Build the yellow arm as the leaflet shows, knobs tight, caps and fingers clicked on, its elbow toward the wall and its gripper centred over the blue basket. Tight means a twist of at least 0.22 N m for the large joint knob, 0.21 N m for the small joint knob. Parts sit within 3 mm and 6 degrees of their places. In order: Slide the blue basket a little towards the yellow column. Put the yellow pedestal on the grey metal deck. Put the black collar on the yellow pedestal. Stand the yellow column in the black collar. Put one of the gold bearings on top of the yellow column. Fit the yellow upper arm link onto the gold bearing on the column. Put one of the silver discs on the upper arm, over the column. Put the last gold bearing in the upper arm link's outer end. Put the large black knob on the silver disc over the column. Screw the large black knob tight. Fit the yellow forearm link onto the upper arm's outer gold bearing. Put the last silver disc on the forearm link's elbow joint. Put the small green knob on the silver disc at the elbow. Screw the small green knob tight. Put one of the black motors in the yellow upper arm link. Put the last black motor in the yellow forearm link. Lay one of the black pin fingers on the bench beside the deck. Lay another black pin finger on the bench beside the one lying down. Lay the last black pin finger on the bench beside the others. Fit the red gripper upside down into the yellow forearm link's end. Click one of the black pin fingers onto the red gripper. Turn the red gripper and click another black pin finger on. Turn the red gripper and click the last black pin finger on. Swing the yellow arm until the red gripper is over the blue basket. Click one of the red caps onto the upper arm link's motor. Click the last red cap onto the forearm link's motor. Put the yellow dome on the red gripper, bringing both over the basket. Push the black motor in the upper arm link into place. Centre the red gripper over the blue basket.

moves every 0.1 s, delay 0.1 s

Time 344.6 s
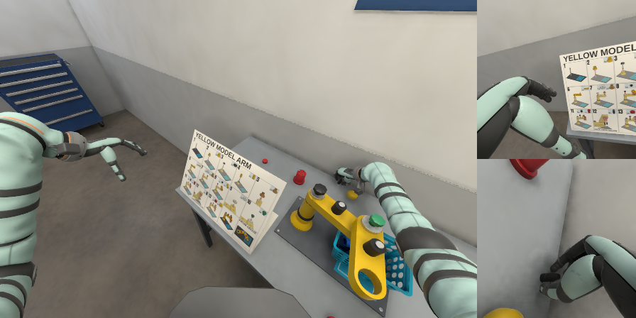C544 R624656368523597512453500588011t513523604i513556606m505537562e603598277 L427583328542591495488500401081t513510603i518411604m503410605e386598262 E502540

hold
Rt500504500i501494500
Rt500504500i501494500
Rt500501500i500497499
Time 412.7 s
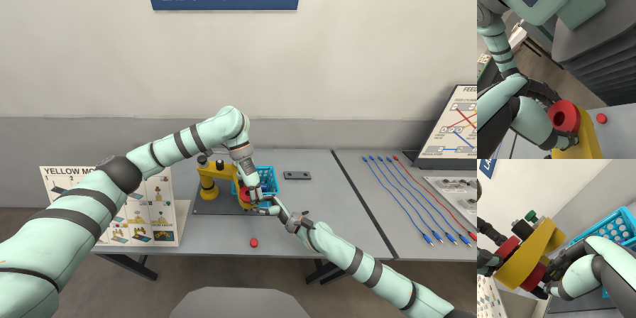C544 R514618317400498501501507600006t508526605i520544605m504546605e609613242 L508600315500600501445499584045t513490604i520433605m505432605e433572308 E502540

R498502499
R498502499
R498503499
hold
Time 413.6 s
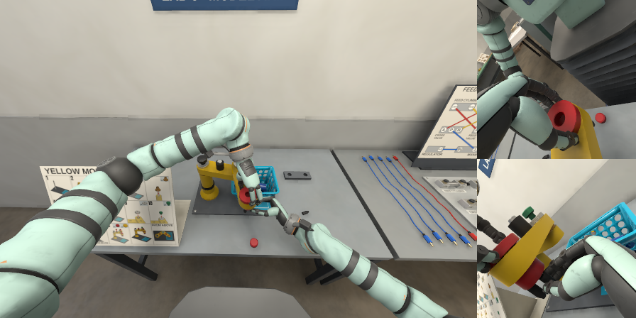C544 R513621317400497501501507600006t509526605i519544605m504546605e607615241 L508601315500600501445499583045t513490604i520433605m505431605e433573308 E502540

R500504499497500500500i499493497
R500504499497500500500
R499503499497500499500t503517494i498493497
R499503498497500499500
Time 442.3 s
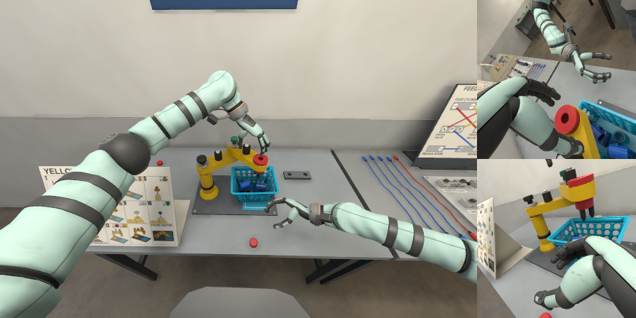C544 R528625309417546469468505595045t513510605i520568605m505568606e626582257 L512588350500600501408500538065t513500604i520422606m505422605e437559311 E502540

R493504496507489486500e494480526 L457496486498482500500
R494504496507490486500e493484523 L460496487499482500500
R493505495508490487500 L461497488499482500500
R492505495508490487500 L462497488499481500500
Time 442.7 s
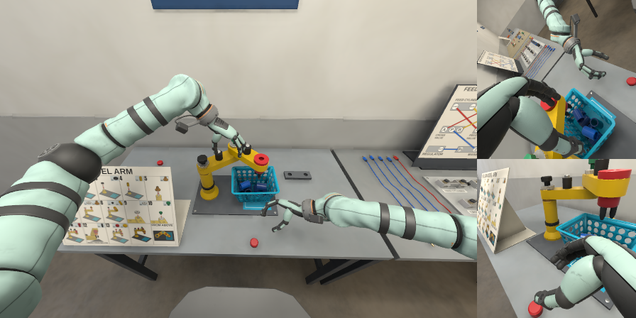C544 R526629307436568463453504588045t513510605i520568605m505568606e624574267 L491586344500600501400499509064t513499604i520422606m505422606e413561305 E502540

R492505495509489487500 L462496488499481500500
R492505495510489488500 L462496488499482500500
R492506495510490488500 L461497488499482500500
R493506495510490489500 L460496488499482500500
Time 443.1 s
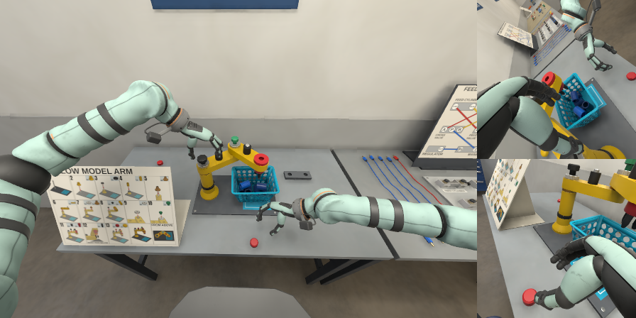C544 R524633305457583464440503580045t513510605i520568605m505568606e621574273 L474585339500600501402500480064t513499604i520422606m505422606e395559294 E502540

R493506495510490489500 L458496488500482500500
R492506494511490489500 L455496487500483500500
R492507494512490490500 L454496486499485500500
R493508493512490491500 L461497488499490500500
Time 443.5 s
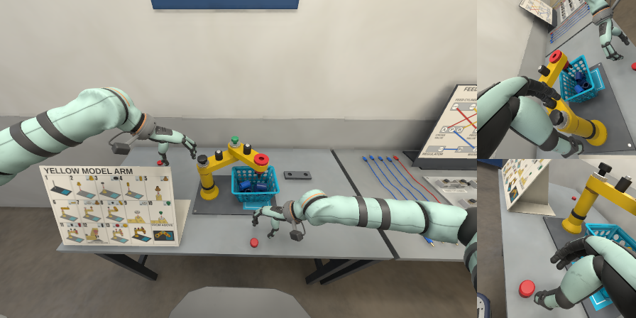C544 R521636304477594473429502570045t513510605i520568605m505568606e616577278 L455584334500600501411500454064t513499604i520422606m505422606e380554278 E502540

R493508493512491491500 L473498491499495501500
R492509493513491491500 L486498495500498501500
R492511493513491492500
R492512493510492494500
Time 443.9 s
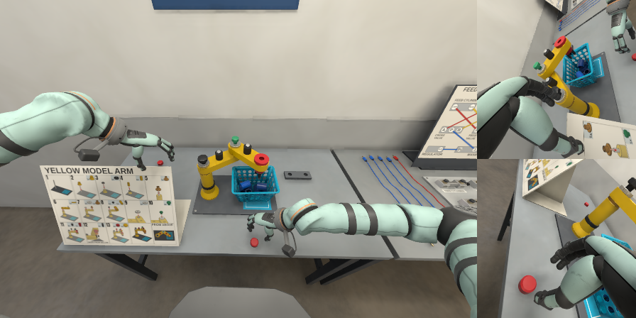C544 R519640302492599488420501561045t513510605i520568605m505568606e612582281 L443583331500600500416500445064t513499604i520422606m505422606e374549266 E502540

R493511494506495496500
R496506496503498498500
hold
hold
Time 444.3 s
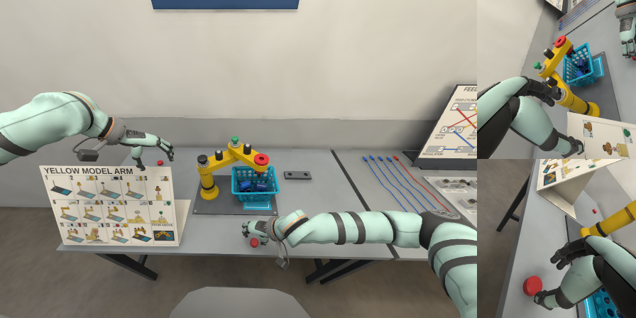C544 R515646300501600500415500552045t513510605i520568605m505568606e607587281 L442583331500600500416500445064t513499604i520422606m505422606e374549266 E502540

hold
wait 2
R501499499
R502499499 L501498499
hold
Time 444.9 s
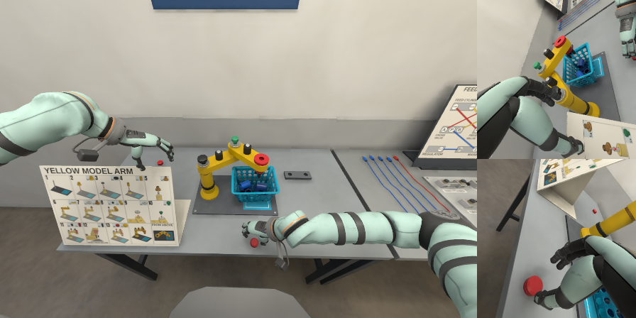C544 R516646300501600500415500552045t513510605i520568605m505568606e608587281 L443583331500600500416500445064t513499604i520422606m505422606e374549266 E502540

hold
hold
R500507500
R500515500t500503500i500497500m500497500
R501517499t500505500i500498500m500498499
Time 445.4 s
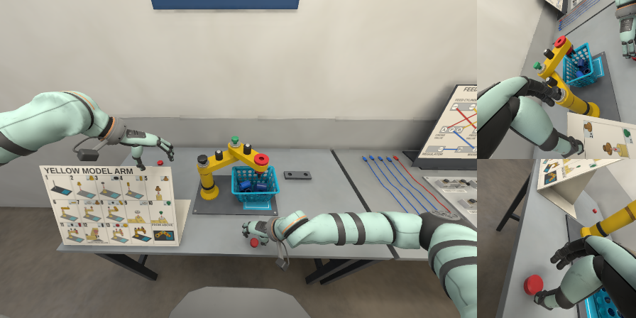C544 R516647300501600500415500552045t513510605i520568605m505568606e607588281 L443583331500600500416500445064t513499604i520422606m505422606e374549266 E502540

R501516499t501513499i500494500m500494499
R500515499t500503500i500499500m500498500
R500512499t500498500
R501506499i500501500m500501500
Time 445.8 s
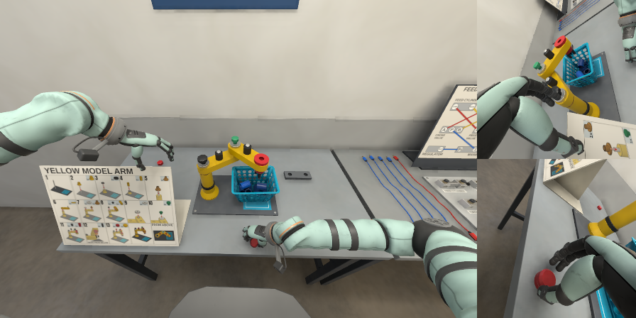C544 R516655300501600500415500552032t513519604i520564605m505564605e606593278 L443583331500600500416500445064t513499604i520422606m505422606e374549266 E502540

hold
Rt500498500
Rt500503500i500497500m500497500
Rt500509500i500492500m500492500
Rt500506500i500493500m500494500
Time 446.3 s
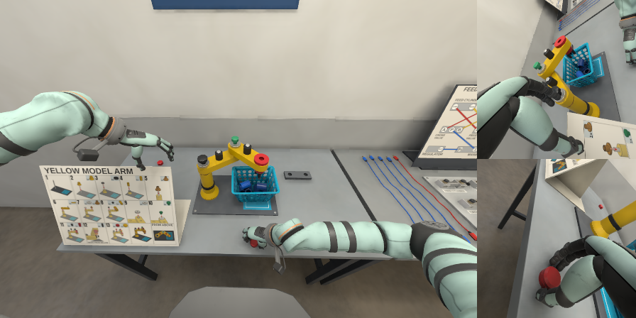C544 R516657300501600500415500552037t513514604i520564605m505564605e606594278 L443583331500600500416500445064t513499604i520422606m505422606e374549266 E502540

Rt501509498i500496499m500496499
Rt502520494i499491498m500492497
Rt503531487i498486495m500486494
R500497499t503530487i498485495m500484494
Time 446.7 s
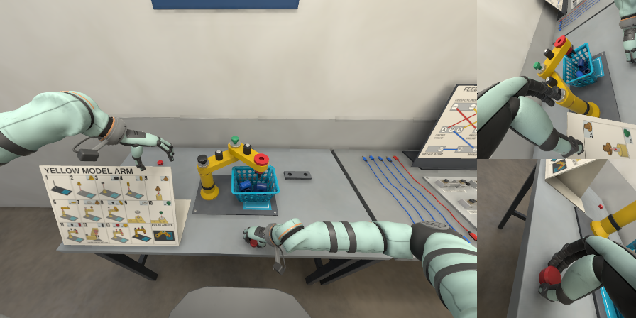C544 R516657300501600500415500552024t513522604i520558605m505559605e606594278 L443583331500600500416500445064t513499604i520422606m505422606e374549266 E502540

R500488500t502527489
R499476501t501520493i499489497m499487495
R495466508500501500500m499488496
R490461517500503500500
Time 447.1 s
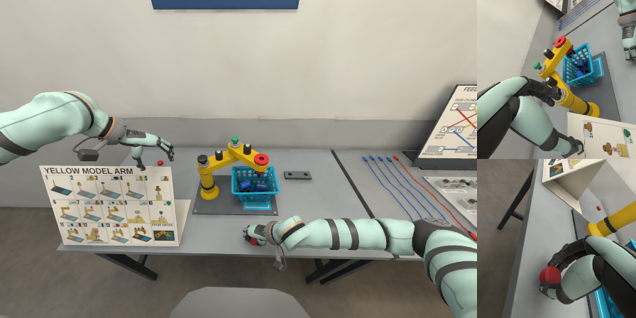C544 R515652301500600500415500552022t513523604i520557605m505559605e607591279 L443583331500600500416500445064t513499604i520422606m505422606e374549266 E502540

R485461523500505500500e486477525
R481462527500507501500
R479464529500508501500
R480464531500509500500
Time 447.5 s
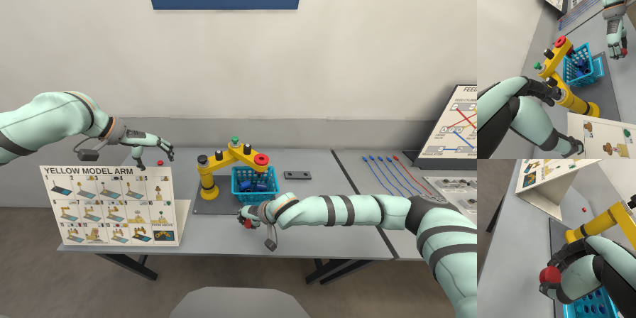C544 R509635311500600500419500558022t513523604i521557605m505559605e601582289 L443583331499600500416500445064t513499604i520422606m505422606e374549266 E502540

R481464531500509500500
R481465531500510501500
R482465532500510501500
R483465532500510501500
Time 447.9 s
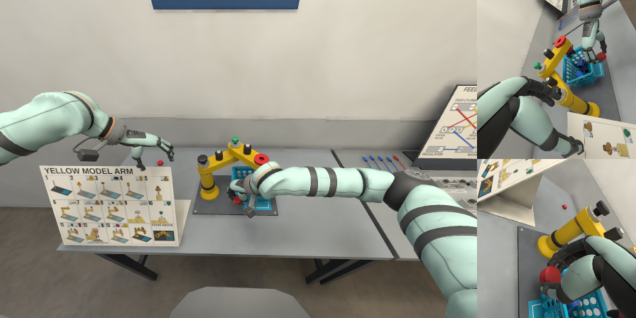C544 R500620325500600499428500570022t513523604i521557605m505559605e591573299 L443583331500600500416500445064t513499604i520422606m505422606e374549266 E502540

R483465532501510501500t501523492m500487495
R485465533501510500500t502526490i498487496m500485494
R486465534500510500500t503529488i497486496m500484494
R486465534500509501500t503530486i497485495m500483493
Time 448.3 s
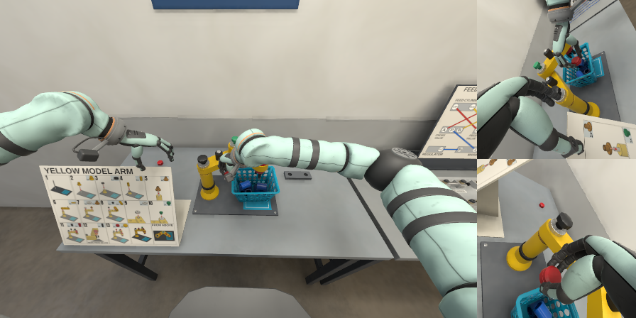C544 R492605340499600499440500580022t513523604i521557605m505559605e580563305 L443584331499600500416500445064t513499604i520422606m505422606e374549266 E502540

R486466535501508501500
R487471536501507501500
R488486532501505500500
R491502525502503500500
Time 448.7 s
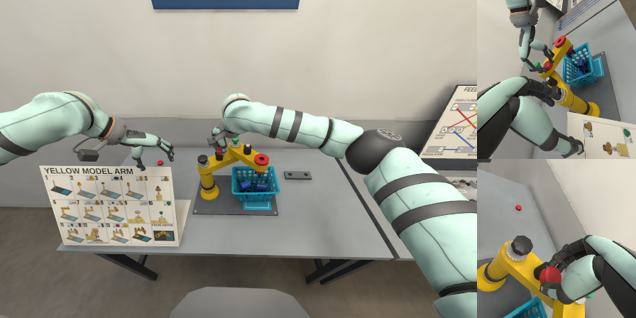C544 R486591356498600498450501587021t513524604i520556605m506559605e567554308 L443583331499600500416500445064t513499604i520422606m505422606e374549266 E502540

R496514514
R500520504
R502513500t503527489i498487496m499484494
Rt502521493i499490498m499488496
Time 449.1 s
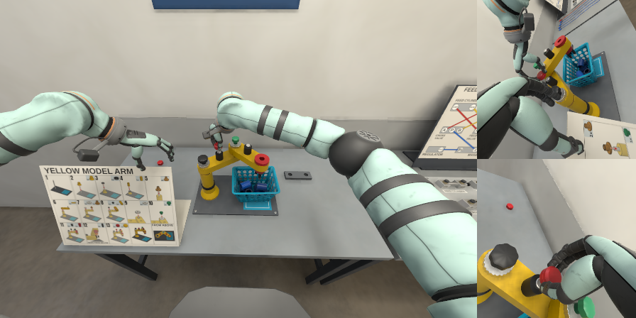C544 R483595364498600499453500588021t513524604i520556605m506559605e561556308 L443584330500600500416500445064t513499604i520422606m505422606e374549266 E502540

hold
R501499498
R501500498i498490497
R501503498501500499500
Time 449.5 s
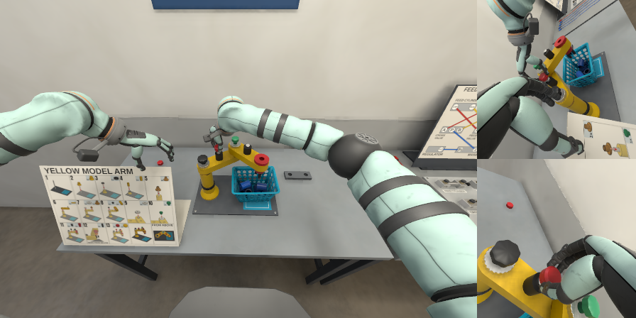C544 R483597364498600499453500588022t513523604i521556605m505559605e560557308 L443583330500600500416500445064t513499604i520422606m505422606e374549266 E502540

R501507498
R501508498
R501506498
hold
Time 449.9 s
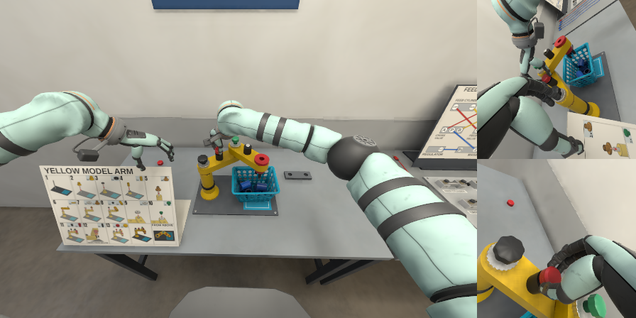C544 R483600364499600500453499588022t513523604i520556605m505558605e560559308 L443583331500600500416500445064t513499604i520422606m505422606e374549266 E502540

Rt502523492i498489497m500487495
Rt502526490i498488496m500485494
Rt503529487i498486495m500484493
Rt502524491i499489496m500487495
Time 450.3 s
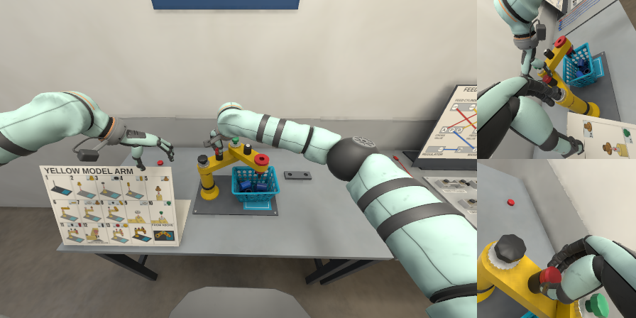C544 R483601364499600500453499588022t513523604i519556605m505558605e560559308 L443583331500600500416500445064t513499604i520422606m505422606e374549266 E502540

Rt500508498i500496499m500496499
Rt500499500i500501500m500501500
Rt500499500i500502500m500501500
Rt500499500i499502500m500502500
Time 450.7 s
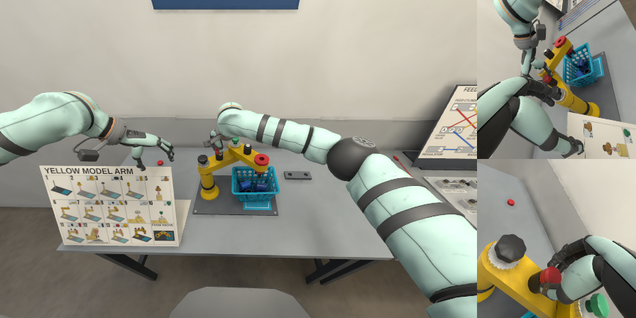C544 R483601364499600500453499588024t513522604i520557605m505559605e560559308 L443583331500600500416500445064t513499604i520422606m505422606e374549266 E502540

Rt500498500i500502500m500502500
Rt500494500i500505500m500505500
Rm500504500
Rt500497500m500501500
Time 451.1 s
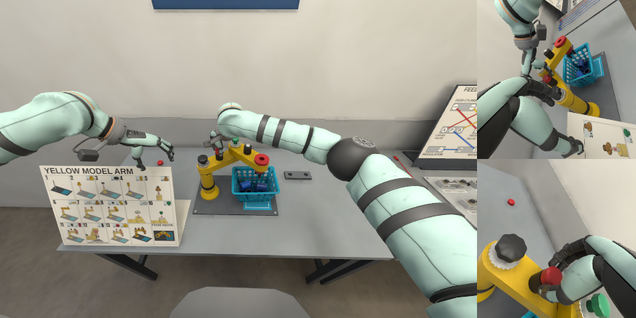C544 R483601363499600500453499588028t513520604i520560605m505562605e560559307 L443583331500600500416500445064t513499604i520422606m505422606e374549266 E502540

Rm501499500
hold
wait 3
R501497499
R501493499
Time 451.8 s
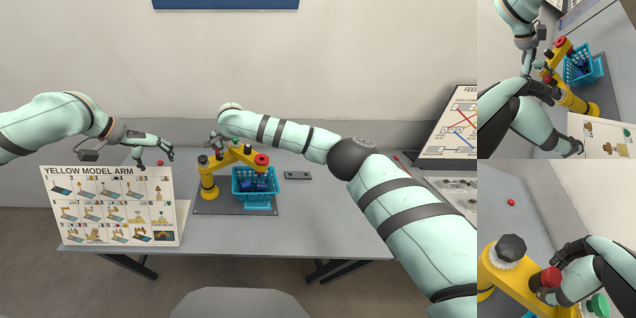C544 R483601363499600500453499588035t513516604i520563605m506563605e560559307 L443583331500600500416500445064t513499604i520422606m505422606e374549266 E502540

R501488498
R501487499500500499500
R501489500
R501493499
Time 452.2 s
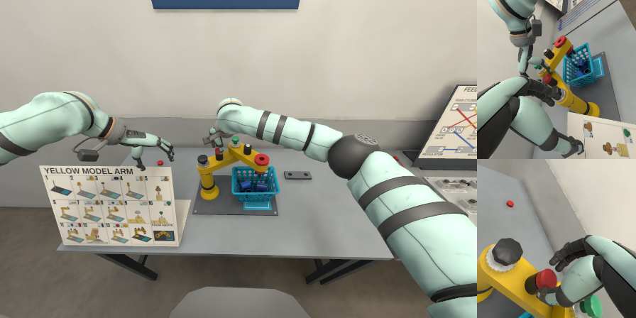C544 R483598363500600500452500588035t513516604i520563605m506563605e560557308 L443583330500600500416500445064t513499604i520422606m505422606e374549266 E502540

R502497499
hold
Rt500502500i500498500m500498500
Rt500504500i500496500m500495500
Rt500504500i500496500
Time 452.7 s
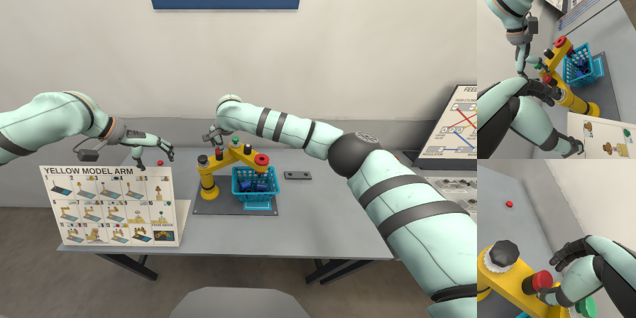C544 R483596364500600500452500588034t513516604i520563605m506563605e560556308 L443583331500600500416500445064t513499604i520422606m505422606e374549266 E502540

Rt500504500i500496500m500495500
Rt500503500i500496500m500495500
Rt500503500i500496500m500495500
Rt500503500i500496500m500495500
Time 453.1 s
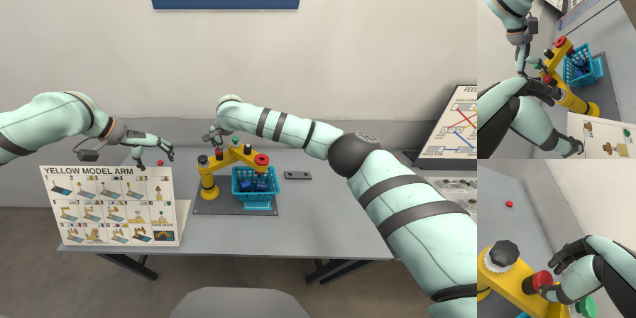C544 R483597364500600500452500588024t513521604i520558605m506557605e560556308 L443583330500600500416500445064t513499604i520422606m505422606e374549266 E502540

Rt500504500i500496500m500495500
Rt500504500i500496500m500495500
Rt500504500i500496500m500496500
Rt500504500i500496500
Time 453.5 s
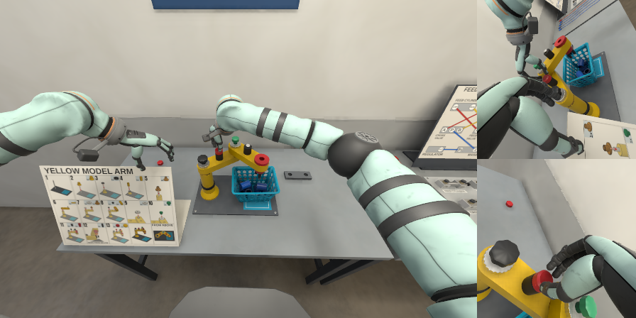C544 R483597364500600500452500588016t513524604i520554605m506551605e560556308 L443583330500600500416500445064t513499604i520422606m505422606e374549266 E502540

Rt500504500i500496500
Rt500504500
Rt500503499m500498499
Rt501510496i499495498m499494497
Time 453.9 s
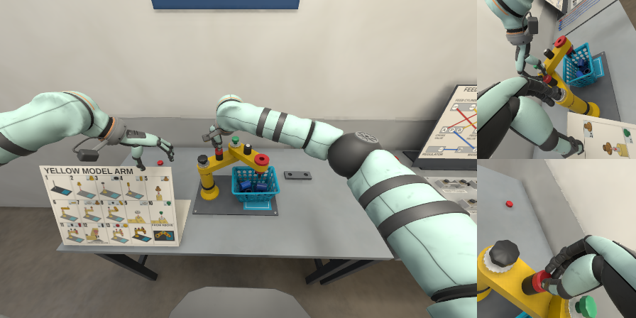C544 R483597364500600500452500588007t513529604i520549605m506548605e560556308 L443583330500600500416500445064t513499604i520422606m505422606e374549266 E502540

Rt500501500i500499500m500499500
Rt500506498i499497499m500498499
Rt501511496i499495498m500496498
Rt499497502i501502501m500503502
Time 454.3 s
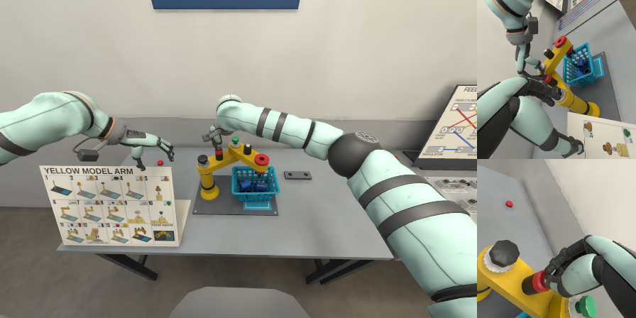C544 R483597364500600500452500588000t514534603i520546605m505545604e560556308 L443583330500600500416500445064t513499604i520422606m505422606e374549266 E502540

Rt500496501i501502500m500502501
Rt499494502i501502501m500503502
hold
Ri500501501
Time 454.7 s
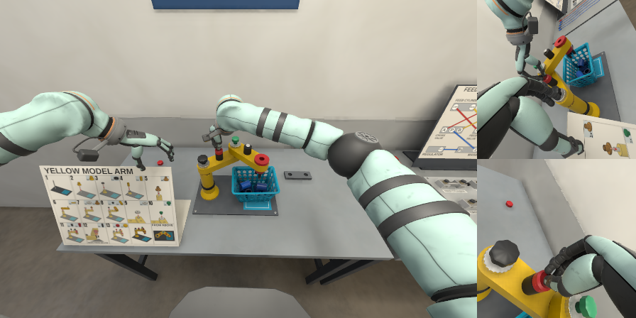C544 R483597364500600500452500588002t513532604i520547605m505547605e560556308 L443583330500600500416500445064t513499604i520422606m505422606e374549266 E502540

Rm500501500
hold
R501498499
hold
R501501498
R501504498
R501505499
R501507499
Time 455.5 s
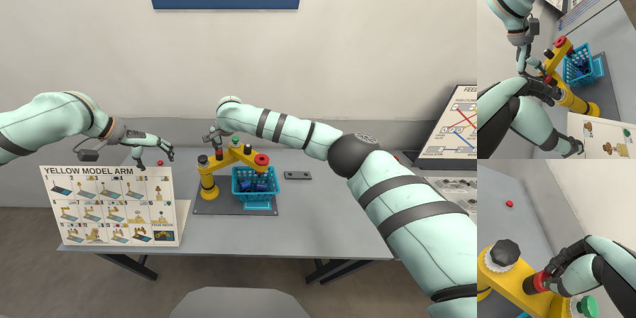C544 R483597364500600500453500588004t512531604i520547605m505548605e560557308 L443583331500600500416500445064t513499604i520422606m505422606e374549266 E502540

R502509498
R502511499
R501510499
R501508499
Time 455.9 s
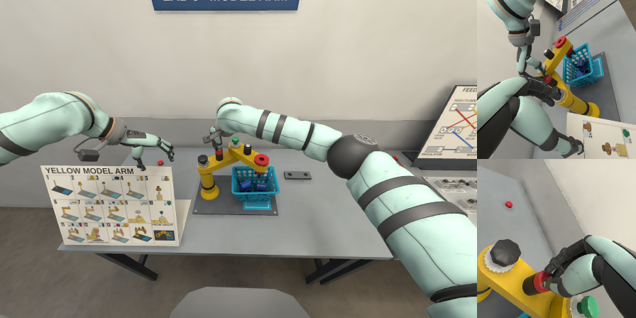C544 R483598365499600501453499588004t512531604i520547605m505548605e560558309 L443583331500600500416500445064t513499604i520422606m505422606e374549267 E502540

R501505499
R501503499t501500500
R501501499
R502499498
